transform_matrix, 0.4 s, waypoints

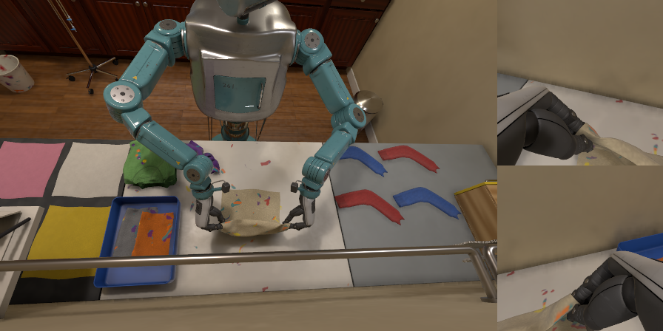R 650 -59 148, 17 59 -79, 78 -56 -26, 0, tips 12 40 124, 22 47 125, 5 47 125. L 649 162 149, 17 -59 -79, -78 -57 26, 0, tips 14 -44 124, 22 -52 126, 6 -49 126. Base. Camera 804 -40 905, -45 9 -89, 3 100 9
right matrix: 0.597 0.785 0.166 0.650 0.576 -0.563 0.593 -0.059 0.559 -0.258 -0.788 0.148; gripper: 0.000; thumb: 0.012 0.040 0.124; index: 0.022 0.047 0.125; middle: 0.005 0.047 0.125
left matrix: 0.608 -0.776 0.169 0.649 -0.570 -0.574 -0.588 0.162 0.553 0.261 -0.791 0.149; gripper: 0.000; thumb: 0.014 -0.044 0.124; index: 0.022 -0.052 0.126; middle: 0.006 -0.049 0.126
base: 0.000 0.000 0.000

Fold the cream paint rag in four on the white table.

right matrix: 0.601 0.782 0.166 0.651 0.576 -0.567 0.588 -0.059 0.554 -0.258 -0.791 0.148; thumb: 0.019 0.075 0.106; index: 0.017 0.025 0.113; middle: 0.005 0.036 0.118
left matrix: 0.607 -0.776 0.171 0.650 -0.571 -0.576 -0.585 0.162 0.552 0.258 -0.793 0.149; thumb: 0.020 -0.078 0.106; index: 0.019 -0.026 0.113; middle: 0.005 -0.036 0.118
